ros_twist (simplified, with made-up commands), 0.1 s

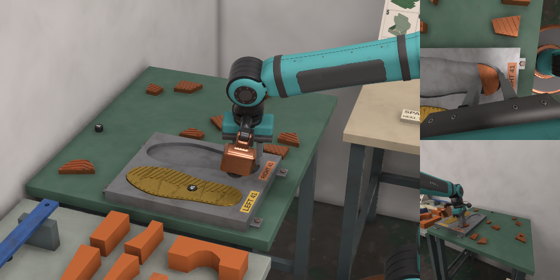R 469 60 51, 7 -19 -98, -94 -34 0, 38. Camera -86 1304 930, 40 -76 -52, -89 -46 -1

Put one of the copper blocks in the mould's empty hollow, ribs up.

twist: {linear: {x: -0.014, y: -0.003, z: -0.009}, angular: {x: 0.00, y: 0.00, z: 0.00}}
gripper: {position: 0.000}
